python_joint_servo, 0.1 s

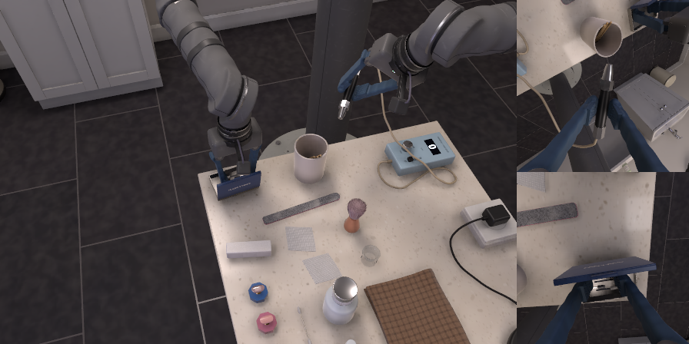R joints 70 14 -86 64 -138 97 -21, 617 -69 782, 2 -2 -100, 67 -74 3, 35. L joints 70 51 -72 108 -98 91 -150, 444 118 961, -22 -54 -81, 14 -84 53, 18. Camera 1153 206 1611, -55 -23 -80, -36 93 -2
right.servo_j([1.221, 0.240, -1.500, 1.112, -2.413, 1.694, -0.368])
right.gripper.move(0.035)
left.servo_j([1.218, 0.886, -1.261, 1.885, -1.710, 1.589, -2.624])
left.gripper.move(0.018)

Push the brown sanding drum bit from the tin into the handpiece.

right.servo_j([1.219, 0.240, -1.499, 1.102, -2.409, 1.689, -0.376])
left.servo_j([1.219, 0.886, -1.261, 1.883, -1.709, 1.590, -2.625])
left.gripper.move(0.000)
